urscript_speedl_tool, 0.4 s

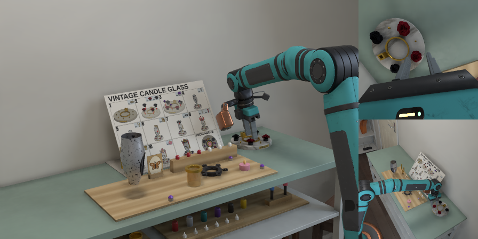R 258 562 1777, 19 98 8, 36 0 -93, 41. Camera 1424, -1 27 96, 100 4 0

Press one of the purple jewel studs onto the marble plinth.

speedl(in_tool([-0.073, 0.208, -0.013, -0.06, -0.19, 0.32]), a=5)
rq_move(170)
